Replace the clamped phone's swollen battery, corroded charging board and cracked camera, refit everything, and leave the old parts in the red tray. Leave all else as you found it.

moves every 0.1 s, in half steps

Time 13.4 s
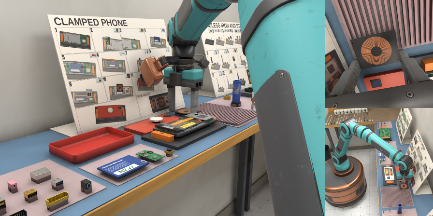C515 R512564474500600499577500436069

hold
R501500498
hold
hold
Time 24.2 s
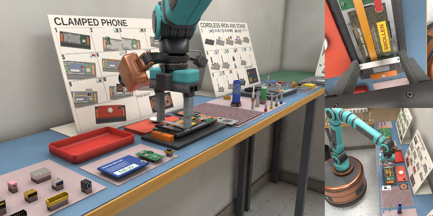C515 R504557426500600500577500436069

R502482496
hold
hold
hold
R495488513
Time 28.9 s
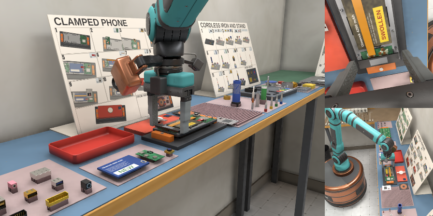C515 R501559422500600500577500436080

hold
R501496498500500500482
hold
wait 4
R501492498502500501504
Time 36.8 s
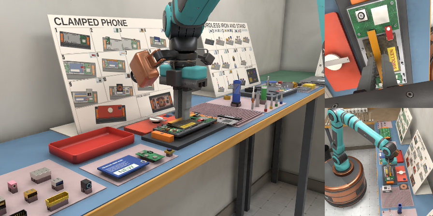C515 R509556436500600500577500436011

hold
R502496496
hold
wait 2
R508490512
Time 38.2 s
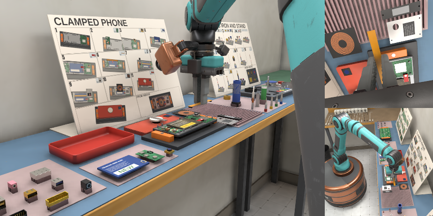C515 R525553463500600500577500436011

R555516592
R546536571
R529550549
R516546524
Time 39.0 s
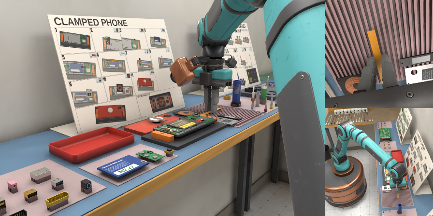C515 R534564478500600501577500436011

hold
hold
R499498497500500500510
R501498498500500500508
hold
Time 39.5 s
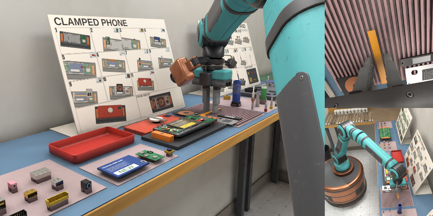C515 R534564478500600500577500436020

R502496496
hold
hold
hold
R499478497
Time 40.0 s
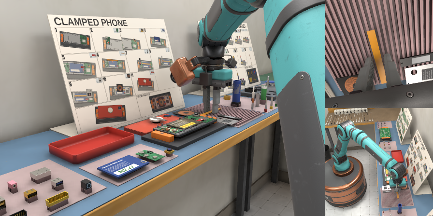C515 R534564478500600500577500436019

R498460490
R490442468497500503500
R480440440492500508497
R471456414489500511497
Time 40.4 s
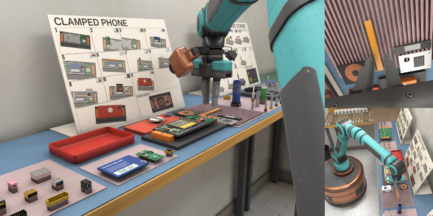C515 R532556473498600498577500436019

R466474399486500514500
R463490391483500515500
R463496391483500515500
R463498391484500513500
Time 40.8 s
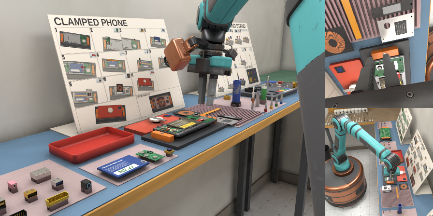C515 R526553455490599489577501436016

R464500398484500513500
R472506417486500512500
R481510442490500509500
R490508468
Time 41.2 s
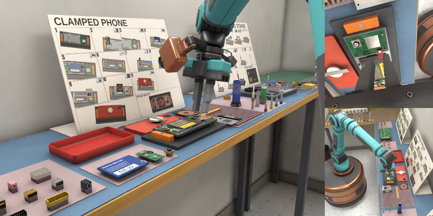C515 R521554439484597482576501435016

hold
hold
hold
R501506498
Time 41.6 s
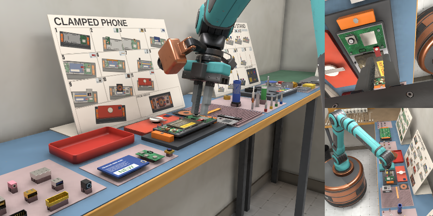C515 R520555438483597480576500436016

R501514498
R501518498
R501514498
R501508498
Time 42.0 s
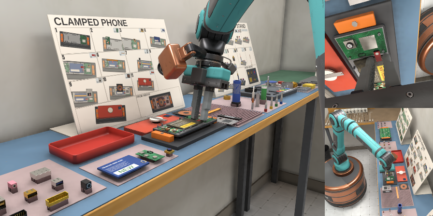C515 R520558438483597480576500436016

hold
hold
hold
R499496497500500500484
hold
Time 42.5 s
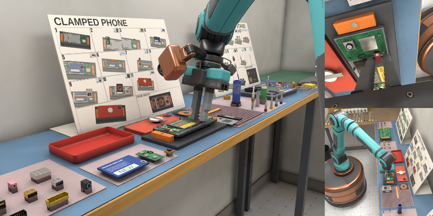C515 R520559438483597480576500436010

hold
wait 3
R501490498
R501484498
R501478498
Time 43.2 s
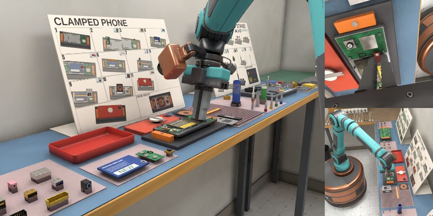C515 R520557438483597480576500436009

R501480498
R501484498
hold
hold
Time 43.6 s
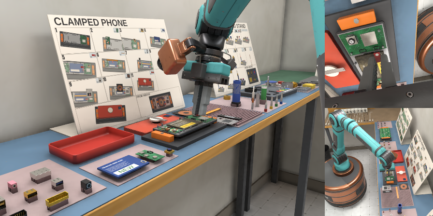C515 R520555438483597480576500436009

hold
R482490492503500499500
R457484489503500497500
R423484481507500494500
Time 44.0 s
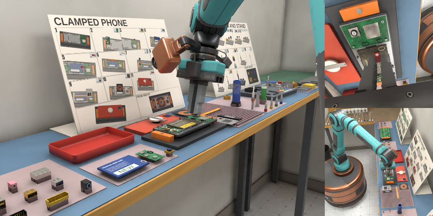C515 R515554437484597481576500436009

R399490477509500493500
R383494475509500493500
R377494472509500493500
R377504472509500493500
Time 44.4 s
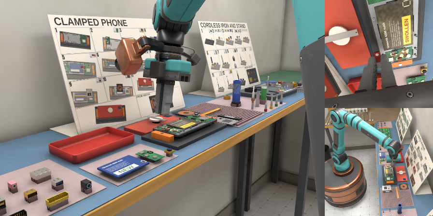C515 R494553433490599487576499436009

R381516474511500494500
R405540478509498495500
R434560486
R467560491503500499500
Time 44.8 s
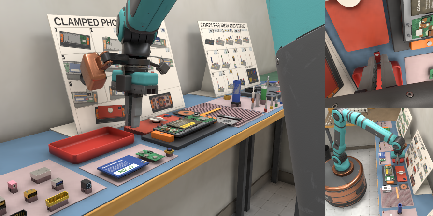C515 R479560429493599491577500436009

R486544496
R497522497
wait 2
R501498498
hold
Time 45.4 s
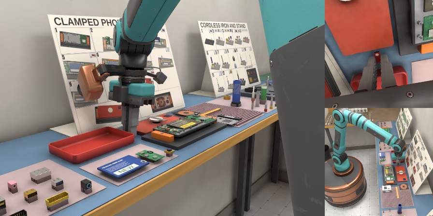C515 R477566429493599492577500436009

R501498498500500500510
R501498498500500500508
hold
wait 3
R502480496
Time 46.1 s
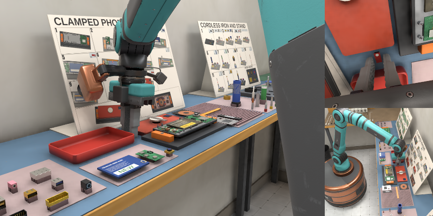C515 R477566429493599492577500436017

R506460496
R526438496503500499500
R547430496505500498540
R574442494507500494540
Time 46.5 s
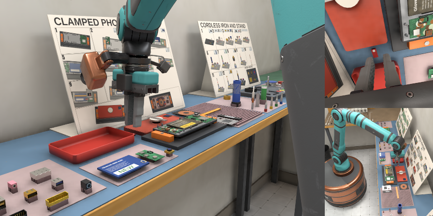C515 R481557429494600493577500436025

R594464494508500492538
R603486493508500492500
R601498492508502492500
R581506493507502494500
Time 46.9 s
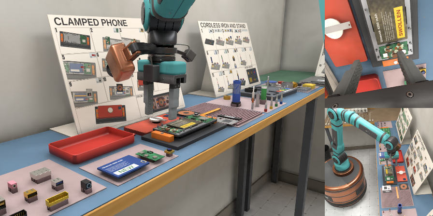C515 R498553428498600498577500436063

R554508495
R529506497503500497500
hold
hold
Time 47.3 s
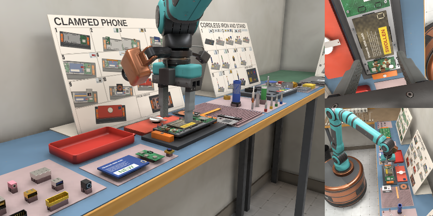C515 R505555428500600500576500435063

R502498496
hold
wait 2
R501510498
R501520498
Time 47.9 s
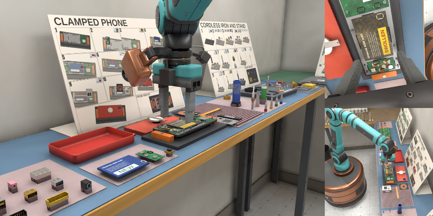C515 R506555428500600500576500435063

R501526498
R501520498
R499510497
hold
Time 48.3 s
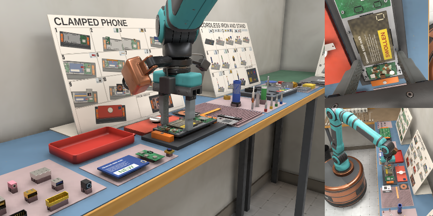C515 R506560428500600500576500435063

hold
R501498498
hold
R501498498500500500485
hold
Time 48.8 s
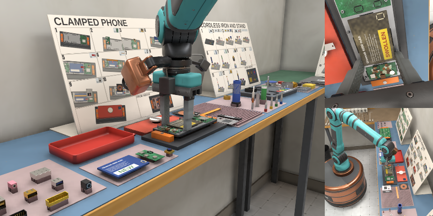C515 R505560428500600500576500435055

R501498498
hold
hold
R501498498500500500504
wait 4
R501492498
R501486498
R501478498
R501476498
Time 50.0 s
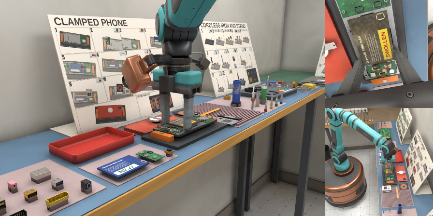C515 R505558428500600500576500435055

hold
R501490498
hold
hold
hold
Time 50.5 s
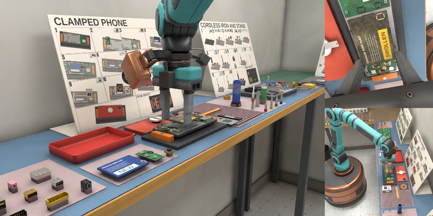C515 R505556428500600500576500435055

R486486492
R468478484
R437476474
R413482466
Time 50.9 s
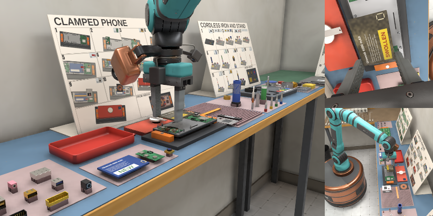C515 R498554425500600500576500435055

R396490459
R389494455
R387496455
R389498455
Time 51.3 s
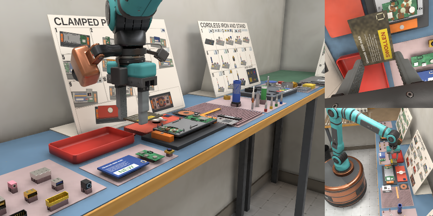C515 R478553417501600500576500435055

R389506455
R394518458
R416540467
R444556479
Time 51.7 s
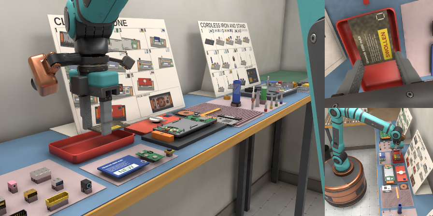C515 R460558411501600500576500435055

R474554489498500504500
R490540494
R499520497
hold
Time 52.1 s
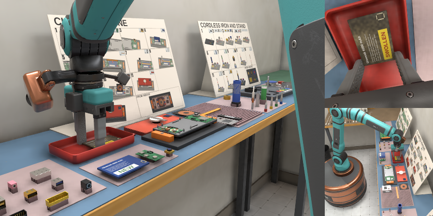C515 R458565410499600499576500435055

hold
hold
R502498496500500500510
R502498496500500500504
hold
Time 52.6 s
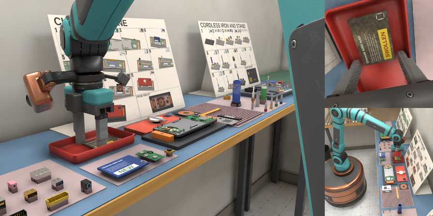C515 R458565410499600499576500435064

hold
hold
hold
R502474501
R509452504
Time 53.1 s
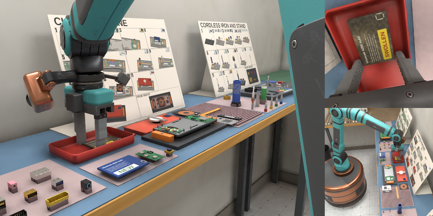C515 R458565410499600499576500435059

R535432521
R564432538502500501460
R589452557502500501460
R603474565501500498460
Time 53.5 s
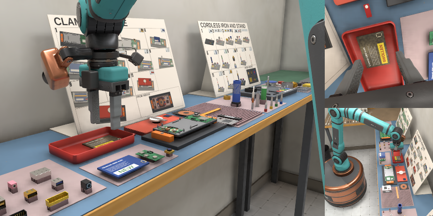C515 R468554416499600500576501435059

R608492569
R610498570
R611498571501500498460
R611496571
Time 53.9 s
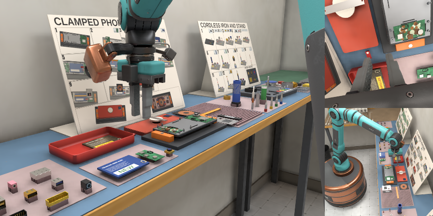C515 R485553428499600499576500435025

R611498571
R610498570503500499500
R610500570
R605500566
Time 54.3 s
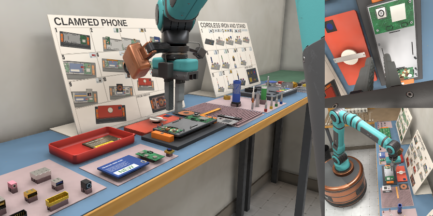C515 R507553443499600500576501435018

R586506553
R563510537
R533508520
hold
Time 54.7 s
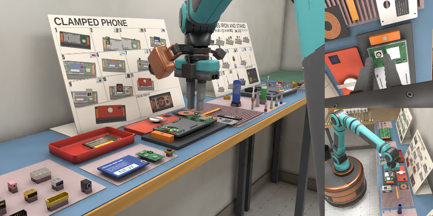C515 R520555451499600500576501435018

R504498500
hold
hold
R501506498
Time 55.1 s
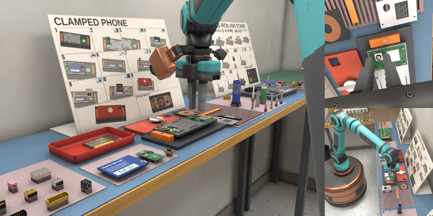C515 R520555451500600500576500435018

R501516498
R501522498
R501518498
hold
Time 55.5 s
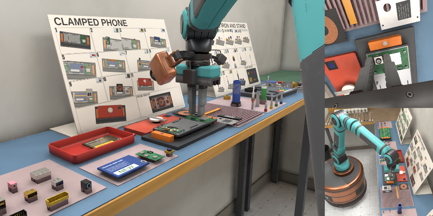C515 R520559452500600500576500435018

hold
hold
R499498497500500500491
hold
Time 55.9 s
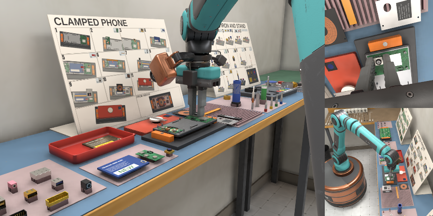C515 R520559452500600500576500435016

hold
hold
hold
R502498496500500500495
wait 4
R500492496
R500486496
R500478496
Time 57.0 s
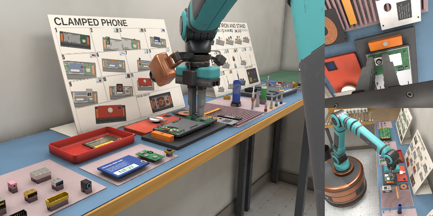C515 R520559452500600500576500435014

R501476498
R501484498
R501492498
hold
hold
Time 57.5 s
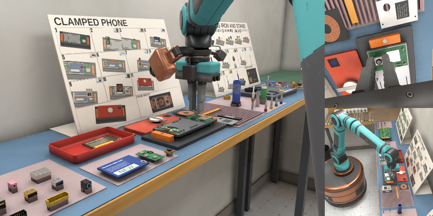C515 R520556451500600500576500435014

R488488488
R471480475
R446478453
R426484439
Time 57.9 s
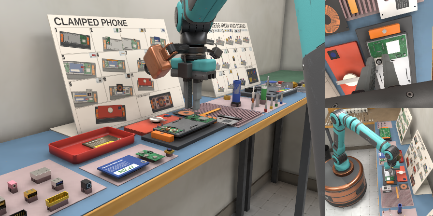C515 R515554448500600500576500435014

R411492428
R406494424
R406496424
R406496424
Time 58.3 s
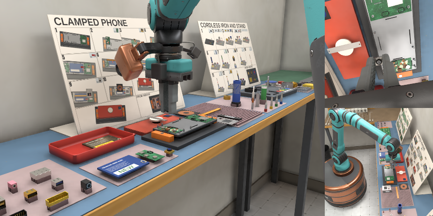C515 R499553435501600500576500435014

R406498424
R405498421
R404496423
R405496421
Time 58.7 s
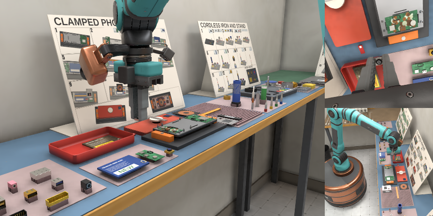C515 R482553421501600500576500435014

R404496423
R406498424
R406506424498500504500
R411518428
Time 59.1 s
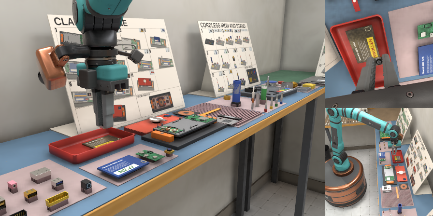C515 R464553407500600500576500435014

R429538442
R452556460
R476556479
R491540490
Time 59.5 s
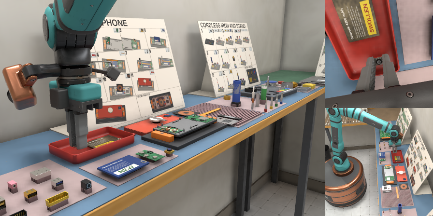C515 R454562399500600499576500435014

R497518497
hold
R501500498
hold
hold
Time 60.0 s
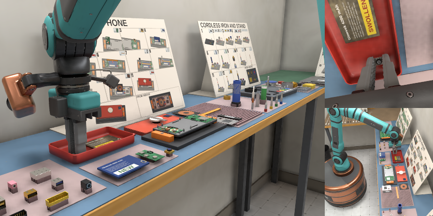C515 R454565398499600500576500435014

R501498498500500500510
R501498498500500500504
hold
hold
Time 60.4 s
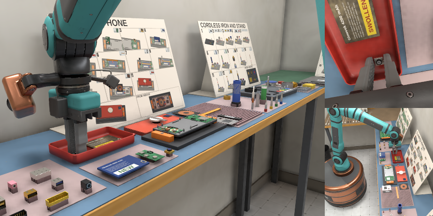C515 R454565399499600499576500435018

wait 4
R503476497
R510452502
R538434514
R568436529501500498497
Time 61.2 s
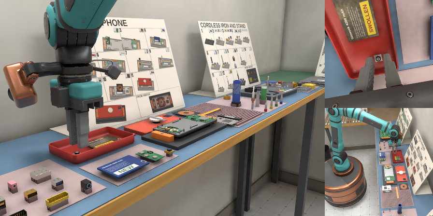C515 R455560399499600500576500435018

R596454540501500498500
R608476547
R615490551
R617496551
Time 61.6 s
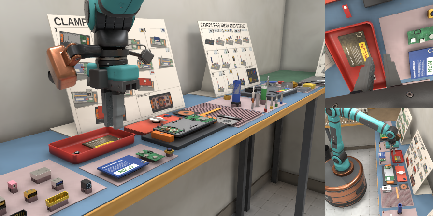C515 R474553408499600500576500435015

R615500551
R610502548
R591508540
R566510528
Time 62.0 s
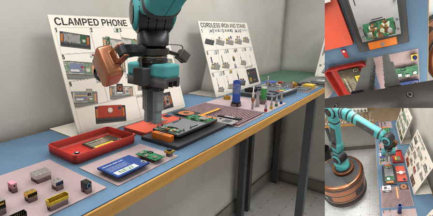C515 R494553417499600499576500435015

R537508515
R516502504
hold
hold
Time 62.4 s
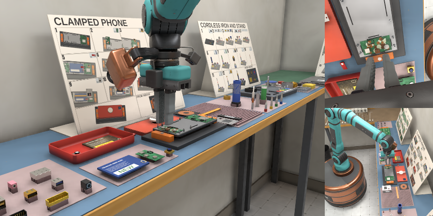C515 R498555419500600500576500435015

hold
R501510498
R501520498
R501524498
